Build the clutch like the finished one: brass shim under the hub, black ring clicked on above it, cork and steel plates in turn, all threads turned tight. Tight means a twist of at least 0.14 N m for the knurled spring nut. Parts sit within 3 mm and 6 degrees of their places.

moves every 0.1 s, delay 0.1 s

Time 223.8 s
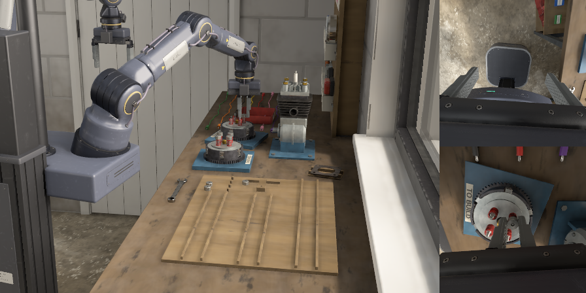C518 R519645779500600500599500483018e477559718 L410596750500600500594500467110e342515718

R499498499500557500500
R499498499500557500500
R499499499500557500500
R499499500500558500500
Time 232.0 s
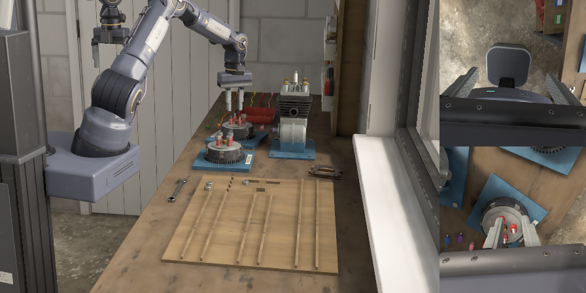C518 R509634761501600501406501466029e459539715 L410596750500600500594500467110e342515718

R494504443499466501500
R500504443499465501500
R504504441499463500500
R505503443500463500500
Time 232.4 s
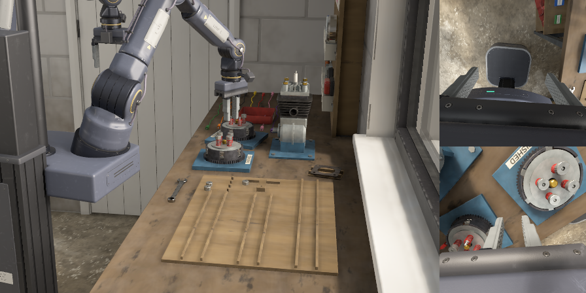C518 R507636737500600500435500424029e461528699 L410596750500600500594500467110e342515719

R507504442500463500500
R507505442500462500500
R506506444499463500500
R506506444499464500500
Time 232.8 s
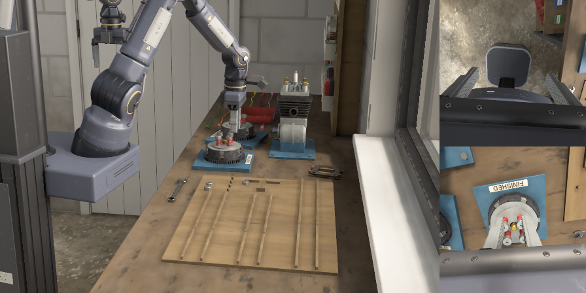C518 R510638713500600501484501401029e466523682 L410596750500600500594500467110e342515719

R507508443499464500500
R507510445500465500500
R506512445500466500500
R506515446500467500500
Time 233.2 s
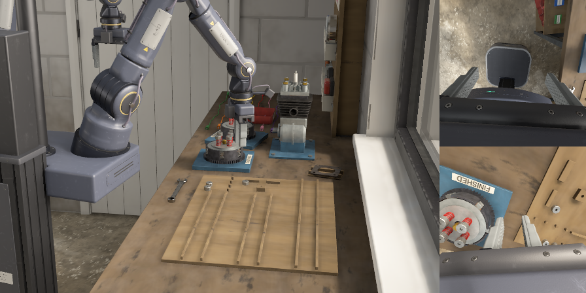C518 R514643689500600500535500406029e469522670 L410596750500600500594500467110e342515719

R506521448500468500500
R505526454500471499500
R503527468499478499500
R501524482499484500500
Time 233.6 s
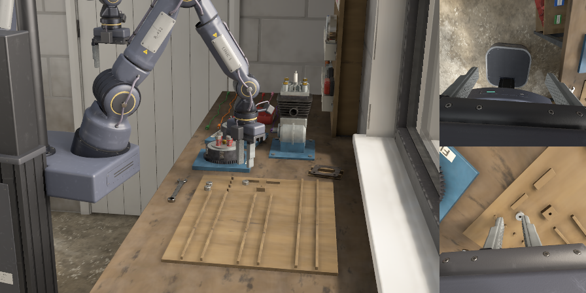C518 R516652669500600501571500430029e475526664 L411596750500600500594500467110e342515719

R500513493
R499504498500497500500
hold
hold
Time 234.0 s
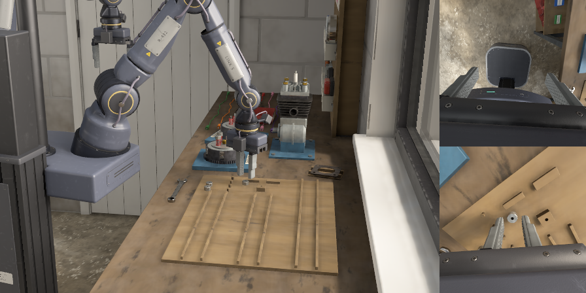C518 R517658666500600500579500438029e480530663 L410596750500600500594500467110e342515719

R499503499
R498507499
R498510499
R498510500
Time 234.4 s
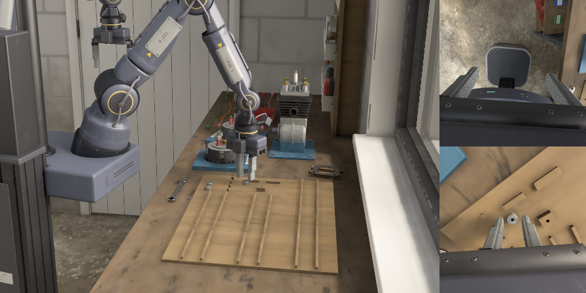C518 R517660666500600500579500438029e481530664 L410596750500600500594500467110e342515719

R499508500
R499506500
hold
hold
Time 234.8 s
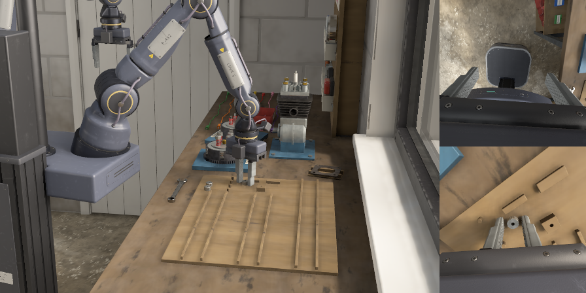C518 R516663666500600500579500438029e484533664 L410596750500600500594500467110e342515719

hold
R499499499500500499481
hold
hold
R499499500
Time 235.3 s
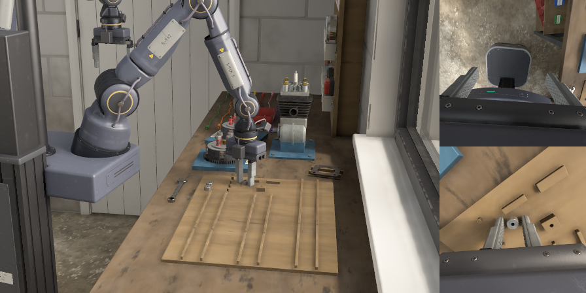C518 R517663666500600500579500438029e484533664 L410596750500600500594500467110e342515719

hold
hold
hold
hold
R499489499
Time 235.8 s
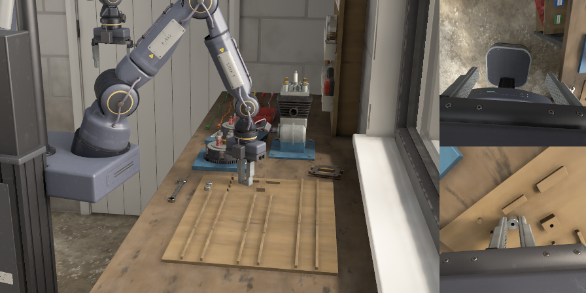C518 R517663666500600500579500438018e484533664 L410596750500600500594500467110e342515719

R499478501500499500500
R496467511500489500500
R493462523500479500500
R491465535500472500500
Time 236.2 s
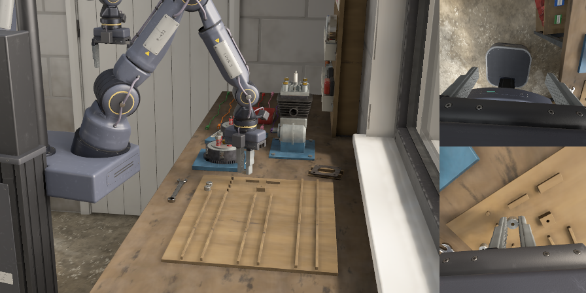C518 R516653669501600500585500447018e478528663 L410596750500600500594500467110e342515719

R490473544500469500500
R489480548500467500500
R488484550500466500500
R488487551500464500500
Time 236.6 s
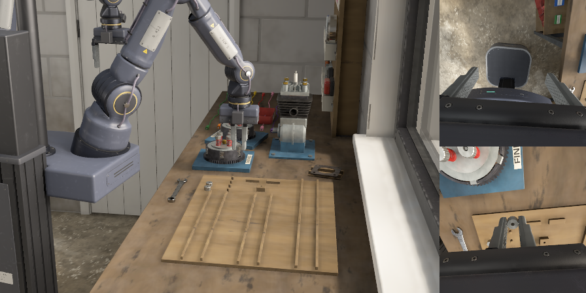C518 R512643688501600500600499491018e470522663 L411596750500600500594500467110e342515719

R487489553500463500500
R487490553500462500500
R487491552500462500500
R487492553501462500500
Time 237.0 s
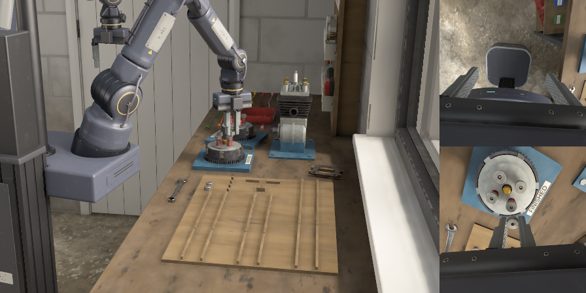C518 R507638710501600499590500545018e471523668 L410596750500600500594500467110e342515719

R487493553501462501500
R488494552500462500500
R489495553500462500500
R491495553500463500500
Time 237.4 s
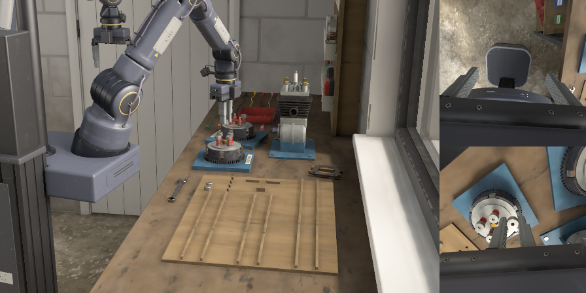C518 R502636733500600499551500586018e474527677 L410596750500600500594500467110e342515719

R495494553501464500500
R503494552501466500500
R510496551500467500500
R514501551500468500500
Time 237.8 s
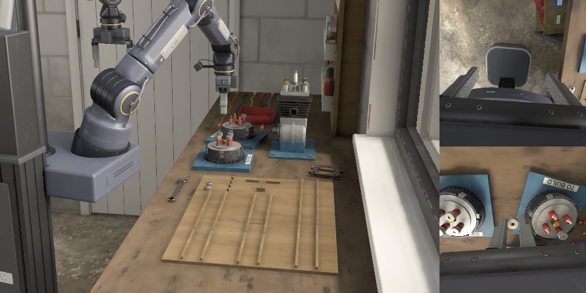C518 R502634756500600499501501600018e479535690 L410596750500600500594500467110e342515719

R514506547501471499500
R511512534501477499500
R507515520501484499500
R503510508501492500500
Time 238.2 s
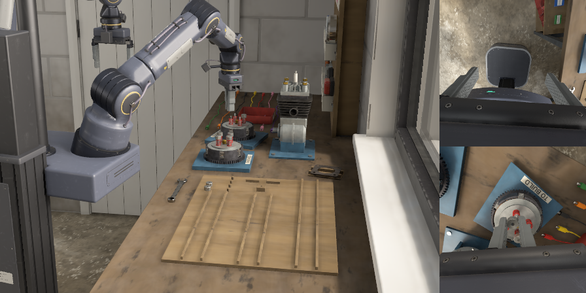C518 R507638774500600499463501593018e483549704 L410596750500600500594500467110e342515718

R500503501
R499499499
hold
R499499499500499499500
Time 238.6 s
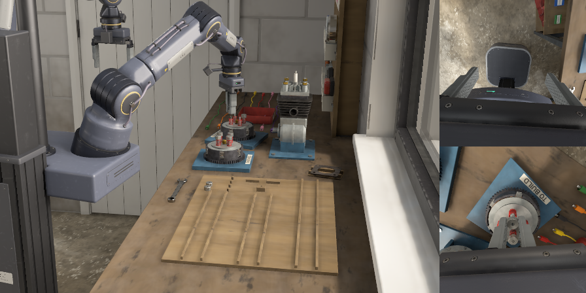C518 R507640775500600500459500591018e484552705 L410596750500600500594500467110e342515718

R499499499500495499500
R499499500500490500500
R499500500500487500500
R499501499500486500500
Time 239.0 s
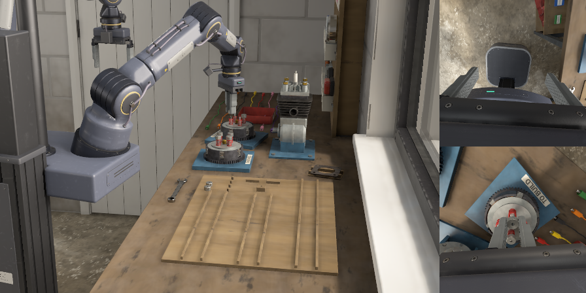C518 R507640775500600500451500587018e484552705 L410596750500600500594500467110e342515718

R499500499500486500500
R499500499500487500500
R499502500500492500500
R499504499
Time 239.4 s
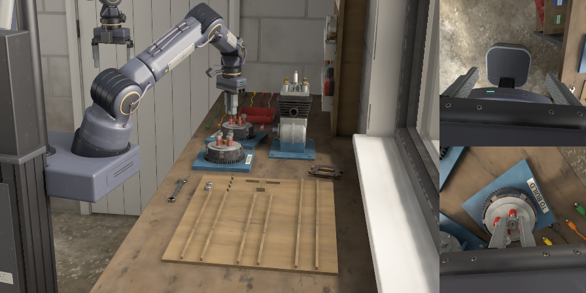C518 R508640775500600500435500576018e485553705 L410596750500600500594500467110e342515718

R499505499
R499505499
R499505499
R499504499
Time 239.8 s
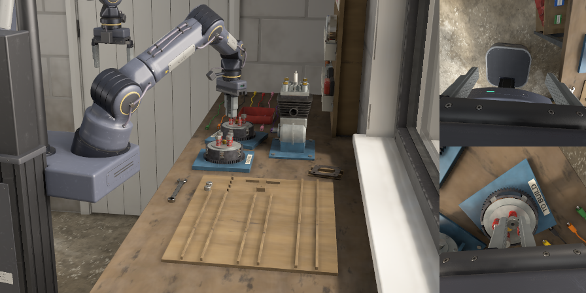C518 R508643775500600500434500575018e486554705 L410596750500600500594500467110e342515718

hold
hold
hold
R499499500500523499500
R499499500500547499500
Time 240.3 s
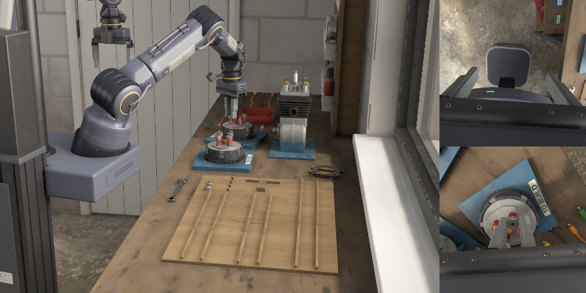C518 R507644775500600500434500575018e486555705 L410596750500600500594500467110e342515718

R499499499500556500500
R500499499500556500500
R499499499500557500500
R499500499500558499500
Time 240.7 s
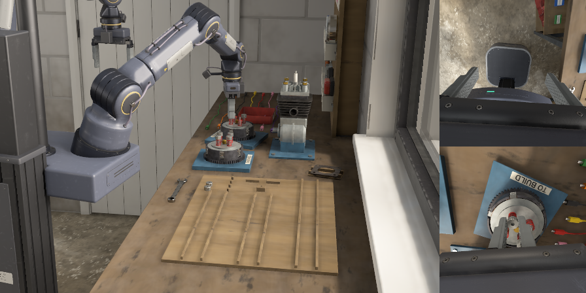C518 R508644775500600500502500600018e483553708 L410596750500600500594500467110e342515718

R499500499500556499500
R499499499500557500500
R499499499500557500500
R499499499500557500500
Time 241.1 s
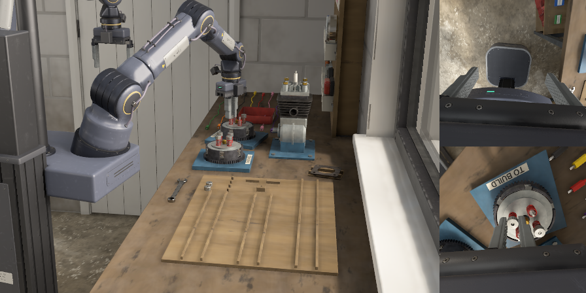C518 R507644775500600500576500565018e479550710 L410596750500600500594500467110e342515718

R499500499500558499500
R499500499500557499500
R499499499500557500500
R499499499500556500500
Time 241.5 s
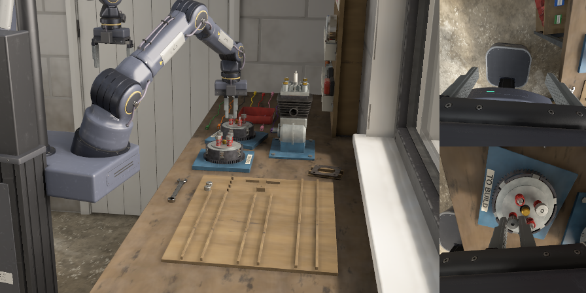C518 R507644775500600500599500487018e474549713 L410596750500600500594500467110e342515718

R499500499500556499500
R499500499500557499500
R499500499500557500500
R499500500500556500500
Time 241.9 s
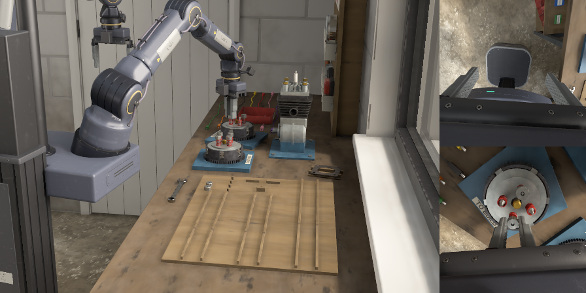C518 R507644775500600500557500418018e469548717 L410596750500600500594500467110e342515718

R499500500500557500500
R499500500500557499500
R499500500500557499500
R499500499500557500500
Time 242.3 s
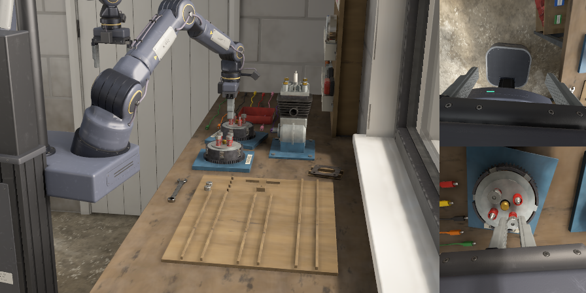C518 R507644775500600500478500403018e464549720 L410596750500600500594500467110e342515718

R499500499501557500500
R499500499500557499500
R500500500500557499500
R500500500500557500500
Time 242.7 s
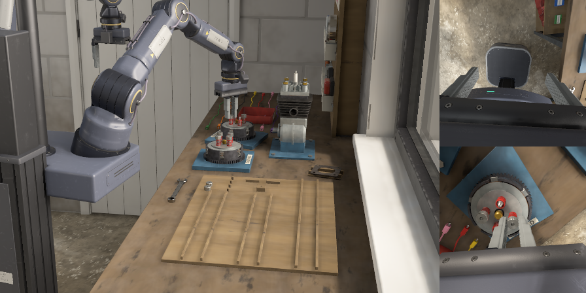C518 R507644775500600500413500451018e459549724 L410596750500600500594500467110e342515718

R500500499500556500500
R499500499500553499510
R499500499500534499507
hold
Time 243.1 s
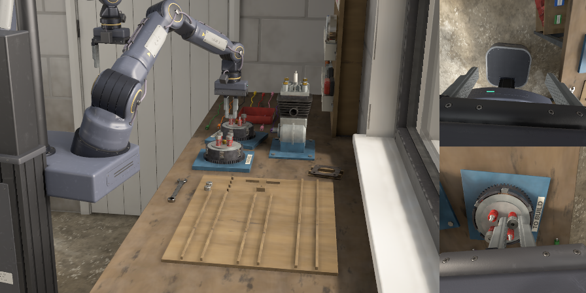C518 R507644775500600500405500531018e455552727 L410596750500600500594500467110e342515718

R500500499500502500500
R500499499500496500500
R499499499500477500500
R499498500500455500500
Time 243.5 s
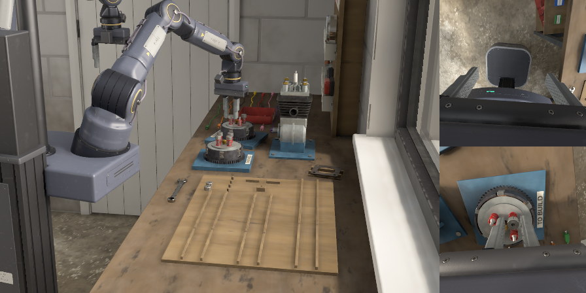C518 R508644775500600500408500539025e454552728 L410596750500600500594500467110e342515718

R499499500500445500500
R500499499500444500500
R499499499500443500500
R499498499500443500500
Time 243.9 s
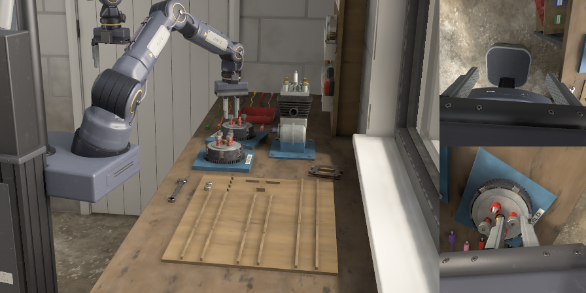C518 R508644775500600500405500469025e459550725 L410596750500600500594500467110e342515718

R499498499500443500500
R499499499500442500500
R499499499500443500500
R499499499500444500500
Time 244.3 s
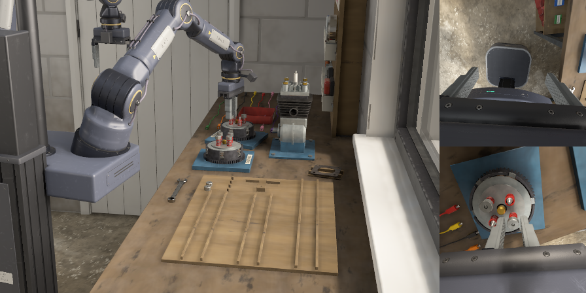C518 R507644775501600500461500408025e464549721 L410596750500600500594500467110e342515718

R499499500500444500500
R499499500500443500500
R499499499500444500500
R499499499500443500500
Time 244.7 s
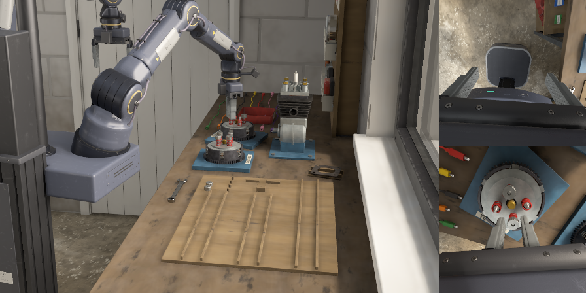C518 R507644775500600500541500409025e469548717 L410596750500600500594500467110e342515718

R499499499499442500500
R499499499499442500500
R499499499500443500500
R499499499500443500500
